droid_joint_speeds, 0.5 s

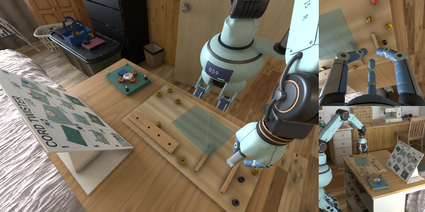R joints -26 38 86 -5 48 -7, 491 251 895, 0 -1 -100, 80 60 -1, 26, tips 0 -21 147, 18 11 146, -18 10 146. Torso joints 270. Base. Camera 741 173 1306, -47 -42 -78, -64 76 -2

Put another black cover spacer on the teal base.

[-0.09, 0.22, -0.24, 0.00, 0.01, 0.23, 0.82, 0.000, 0.000, 0.000, 0.000, 0.000, 0.000, 0.000, 0.000, 0.000, 0.000, 0.000, 0.000, 0.000]
